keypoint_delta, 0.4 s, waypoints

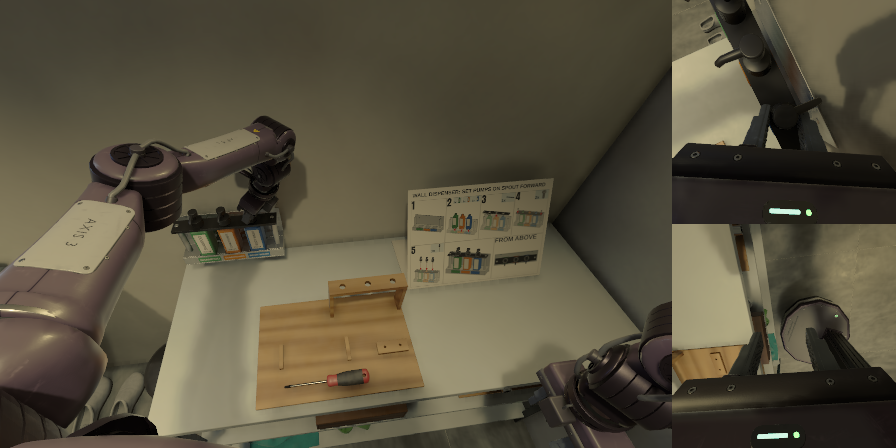R 341 578 101, 4 100 1, 11 0 -99, 50. L -233 592 584, -43 88 19, 39 0 92, 31. Base. Head 16 47. Camera 808, 0 73 68, 100 0 0

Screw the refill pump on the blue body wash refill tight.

R499500500501500500501499500 L474500473566502527527501574 B500500500
